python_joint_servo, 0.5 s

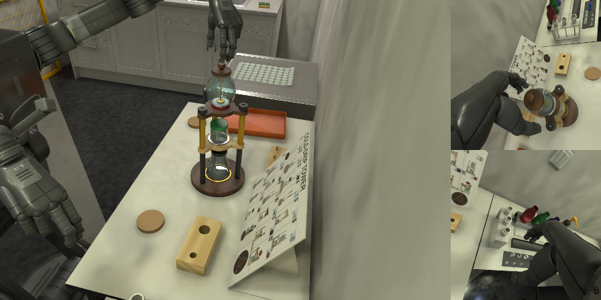R joints 82 62 -59 130 -115 106 -103, 400 -269 342, 0 0 -100, 94 -34 0, 69, tips 16 5 124, 21 90 125, 4 89 125, -10 40 66, -21 39 60. L joints 116 47 -89 64 113 -89 -24, 530 303 469, -11 6 -99, -67 73 11, 76, tips 15 -2 125, 24 -92 125, 6 -93 125, -10 -40 66, -21 -39 59. Torso joints 379. Base. Camera 754 -564 803, -17 78 -61, 97 24 4
right.servo_j([1.436, 1.086, -1.030, 2.278, -2.015, 1.849, -1.797])
right.gripper.move(0.069)
right.move_thumb(0.016, 0.005, 0.124)
right.move_index(0.021, 0.090, 0.125)
right.move_middle(0.004, 0.089, 0.125)
right.move_ring(-0.010, 0.040, 0.066)
right.move_little(-0.021, 0.039, 0.060)
left.servo_j([2.021, 0.820, -1.556, 1.114, 1.980, -1.549, -0.427])
left.gripper.move(0.076)
left.move_thumb(0.015, -0.002, 0.125)
left.move_index(0.024, -0.092, 0.125)
left.move_middle(0.006, -0.093, 0.125)
left.move_ring(-0.010, -0.040, 0.066)
left.move_little(-0.021, -0.039, 0.059)
torso.move(0.379)
base.move(0.000, 0.000, 0.000)

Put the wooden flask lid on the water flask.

right.servo_j([1.437, 1.085, -1.030, 2.275, -2.015, 1.849, -1.799])
right.move_thumb(0.015, 0.005, 0.124)
right.move_middle(0.004, 0.089, 0.126)
left.servo_j([2.085, 1.129, -1.542, 1.390, 2.023, -1.565, -0.453])
left.gripper.move(0.079)
left.move_thumb(0.015, 0.000, 0.125)
left.move_index(0.024, -0.094, 0.125)
left.move_middle(0.006, -0.094, 0.125)
left.move_ring(-0.010, -0.040, 0.067)
left.move_little(-0.022, -0.039, 0.059)
